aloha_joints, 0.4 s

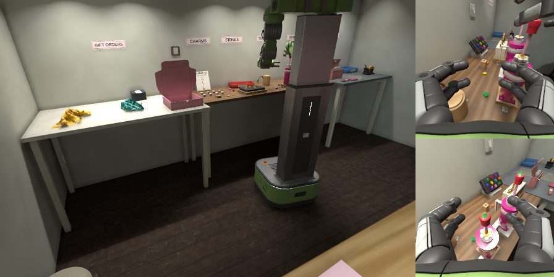R joints 1 -16 69 65 123 67 -71, 676 -336 1127, 78 -53 -33, -57 -82 -3, 83, tips 19 -50 147, 18 49 147, -18 49 147, -18 -49 147. L joints -20 32 21 34 93 -46 17, 725 -204 1033, 51 -85 -14, -86 -51 0, 54, tips 18 35 135, 18 -34 135, -18 -35 134, -18 35 134. Torso joints 749. Base. Camera -1449 1003 1319, 89 -19 -42, -23 -97 -3
[-0.349, 0.559, 0.367, 0.598, 1.617, -0.797, 0.305, 0.42, 0.018, 0.035, 0.135, 0.018, -0.034, 0.135, -0.018, -0.035, 0.134, -0.018, 0.035, 0.134, 0.009, -0.271, 1.196, 1.132, 2.146, 1.175, -1.231, 0.65, 0.019, -0.050, 0.147, 0.018, 0.049, 0.147, -0.018, 0.049, 0.147, -0.018, -0.049, 0.147, 0.749, 0.000, 0.000, 0.000]

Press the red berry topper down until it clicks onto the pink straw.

[-0.350, 0.558, 0.367, 0.599, 1.617, -0.798, 0.305, 0.42, 0.018, 0.035, 0.135, 0.018, -0.034, 0.135, -0.018, -0.035, 0.134, -0.018, 0.035, 0.134, -0.012, -0.081, 1.262, 0.922, 2.042, 1.537, -1.348, 0.76, 0.019, -0.056, 0.147, 0.018, 0.056, 0.147, -0.018, 0.056, 0.146, -0.018, -0.056, 0.147, 0.749, 0.000, 0.000, 0.000]
